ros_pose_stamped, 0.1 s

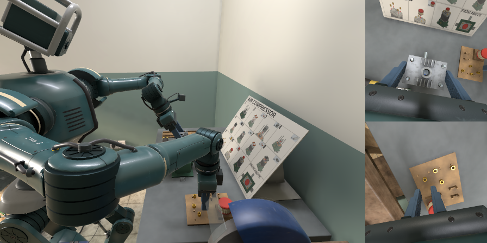R 516 -183 63, 0 0 -100, 11 99 0, 22. L 458 70 160, 50 0 -86, -1 -100 0, 83. Base. Camera 432 -598 497, 4 92 -38, 100 -5 -1
right_pose: {position: {x: 0.5159, y: -0.1832, z: 0.0627}, orientation: {x: -0.056, y: -0.998, z: -0.001, w: 0.002}}
right_gripper: {position: 0.0220}
left_pose: {position: {x: 0.4580, y: 0.0696, z: 0.1597}, orientation: {x: 0.965, y: -0.003, z: 0.260, w: 0.001}}
left_gripper: {position: 0.0835}
base: {forward: 0.0000, left: 0.0000, turn_left: 0.000}

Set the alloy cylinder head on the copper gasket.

right_pose: {position: {x: 0.5157, y: -0.1832, z: 0.0628}, orientation: {x: -0.056, y: -0.998, z: -0.001, w: 0.002}}
left_pose: {position: {x: 0.4579, y: 0.0695, z: 0.1587}, orientation: {x: 0.965, y: -0.004, z: 0.261, w: -0.001}}
left_gripper: {position: 0.0763}
